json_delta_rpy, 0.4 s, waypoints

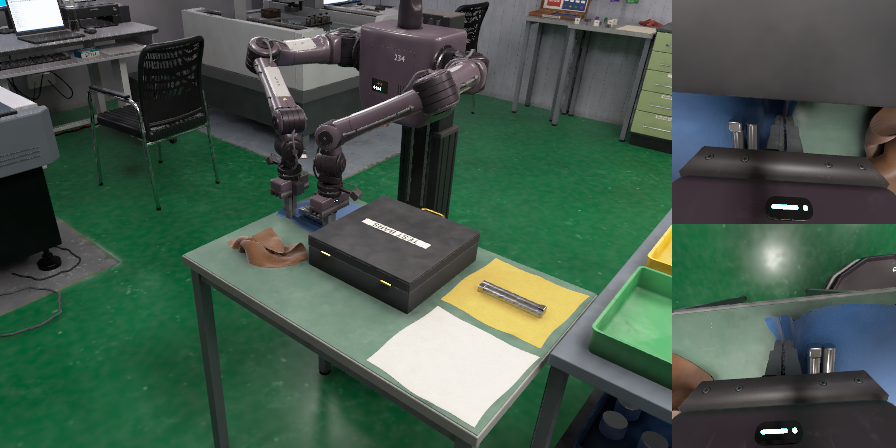R 483 -78 13, 0 0 -100, -100 1 0, 2. L 486 80 13, 1 -1 -100, 100 0 1, 2. Base. Camera 1495 1013 797, -65 -59 -48, -67 74 1

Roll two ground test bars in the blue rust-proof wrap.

{"right": {"position": {"x": -2.8, "y": 0.1, "z": 6.0}, "rotation": {"roll": 0.0, "pitch": -3.0, "yaw": 0.0}, "grip": 0.04}, "left": {"position": {"x": -2.8, "y": 0.1, "z": 6.0}, "rotation": {"roll": 0.2, "pitch": -2.9, "yaw": 0.0}, "grip": 0.04}, "base": {"forward": 0.2, "left": 0.6, "turn_left": 0.0}}
